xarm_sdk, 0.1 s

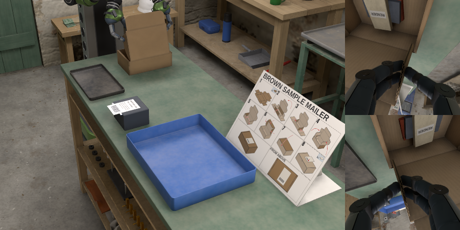R 552 -110 1019, 61 19 -77, 0 97 24, 0, tips 0 -10 144, 12 3 145, -12 6 146. L 555 95 1021, 60 -22 -77, 4 97 -25, 0, tips 0 10 144, 12 -4 145, -12 -6 146. Base. Camera 2448 -839 1878, -75 39 -54, 46 89 0
right.set_servo_cartesian([551.8, -109.9, 1019.5, 162.5, 36.2, 169.5])
right.set_gripper_position(0)
right.move_thumb(0.0, -10.3, 144.4)
right.move_index(11.5, 3.4, 144.9)
right.move_middle(-11.5, 5.9, 146.1)
left.set_servo_cartesian([554.7, 95.2, 1020.6, -162.2, 36.1, -171.4])
left.set_gripper_position(0)
left.move_thumb(0.0, 9.9, 144.4)
left.move_index(11.5, -4.1, 144.7)
left.move_middle(-11.5, -6.0, 146.3)
base.move(0.0, 0.0, 0.0)

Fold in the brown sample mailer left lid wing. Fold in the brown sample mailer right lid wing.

right.set_servo_cartesian([532.1, -108.6, 997.8, 158.6, 50.0, 167.2])
right.move_thumb(0.0, 3.3, 138.0)
right.move_index(11.5, -6.1, 140.4)
right.move_middle(-11.5, -5.2, 140.6)
left.set_servo_cartesian([534.7, 93.6, 998.0, -158.2, 50.3, -168.7])
left.move_thumb(0.0, -4.6, 137.4)
left.move_index(11.5, 4.9, 140.6)
left.move_middle(-11.5, 5.5, 140.9)
